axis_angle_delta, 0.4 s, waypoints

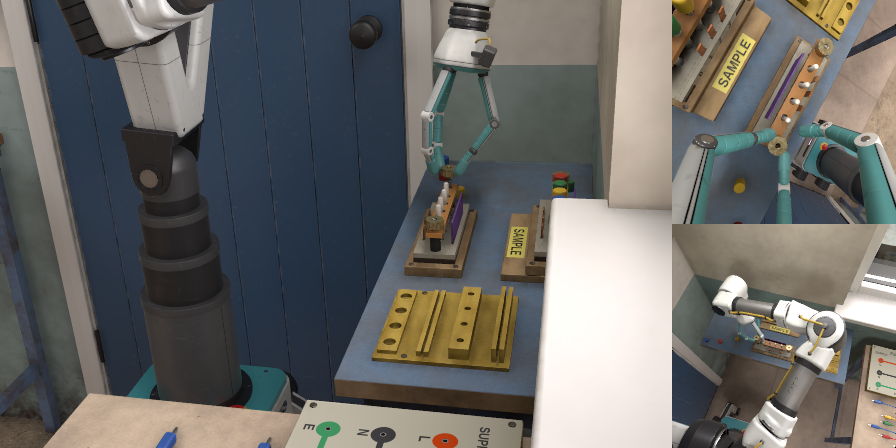R 488 -49 98, -14 -23 -96, -99 2 14, 30, tips 0 -18 200, 23 14 199, -16 9 200. Base. Camera 668 -1287 569, -25 88 -41, 97 25 -7

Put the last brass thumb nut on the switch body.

position: 0.0 0.0 -0.5; rotation: 0.90 0.27 -0.33 0.5; gripper: 1.5; thumb: 0.0 0.4 -0.1; index: 0.0 0.0 0.0; middle: 0.4 -0.5 -0.1
base: 0.0 0.0 0.0
